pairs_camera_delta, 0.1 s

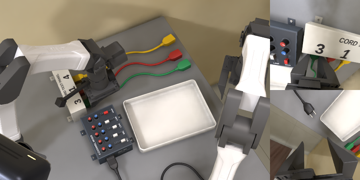R 294 29 1131, 1 50 86, -95 -26 16, 75. L -141 38 1244, 6 47 88, -46 -77 44, 25. Camera 1120, -3 -50 -87

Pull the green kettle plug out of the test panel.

R: position x=+0 y=+0 z=+0 | L: position x=+1 y=+0 z=+0 rotation rx=-0.1 ry=+0.7 rz=+1.0 grip=-10
